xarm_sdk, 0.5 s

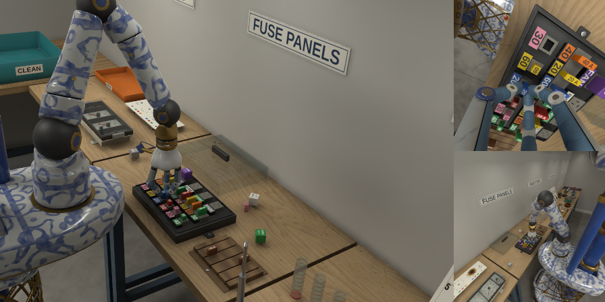R 350 -20 66, 0 0 -100, 100 -3 0, 5, tips 0 -20 146, 5 2 147, -5 2 147. Base. Camera -242 -1103 874, 52 71 -48, 82 -56 7
arm.set_servo_cartesian([350.3, -20.0, 66.1, 179.7, -0.1, 88.5])
arm.set_gripper_position(28)
arm.move_thumb(0.0, -20.5, 145.6)
arm.move_index(4.9, 1.6, 146.9)
arm.move_middle(-5.2, 1.6, 146.8)
base.move(0.0, 0.0, 0.0)

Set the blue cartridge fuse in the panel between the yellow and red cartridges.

arm.set_servo_cartesian([350.3, -19.9, 59.9, 179.7, -0.1, 88.5])
arm.set_gripper_position(142)
arm.move_thumb(0.0, -9.9, 136.6)
arm.move_index(-16.2, -9.4, 126.3)
arm.move_middle(15.2, -9.3, 126.6)
base.move(0.0, -0.1, 0.0)
